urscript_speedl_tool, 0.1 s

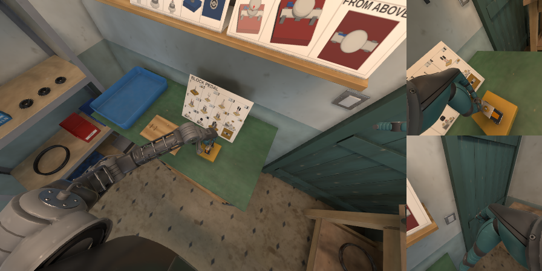R 415 234 133, 0 82 57, 100 0 -1, 96, tips 15 -12 123, 21 106 124, 4 106 125, -13 107 122. L 39 700 300, 1 100 0, -85 1 -53, 6, tips 16 -32 124, 16 -61 125, 7 -45 63, -10 -42 57. Base. Head 31 64. Camera 846, 0 90 44, 100 0 0

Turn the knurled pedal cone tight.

speedl(in_tool([0.000, 0.000, 0.000, 0.00, 0.00, 0.00]), a=5) # right
rq_move(0) # right
set_thumb([0.000, 0.000, 0.000]) # right
set_index([0.000, 0.000, 0.000]) # right
set_middle([0.000, 0.000, 0.000]) # right
set_ring([0.000, 0.000, 0.000]) # right
speedl(in_tool([0.000, 0.007, -0.003, 0.00, 0.00, 0.00]), a=5) # left
rq_move(241) # left
set_thumb([0.000, 0.000, 0.000]) # left
set_index([0.000, 0.000, 0.000]) # left
set_middle([0.000, 0.000, 0.000]) # left
set_ring([0.000, 0.000, 0.000]) # left
set_base([0.000, 0.000, 0.00])
set_head([0.00, 0.00])
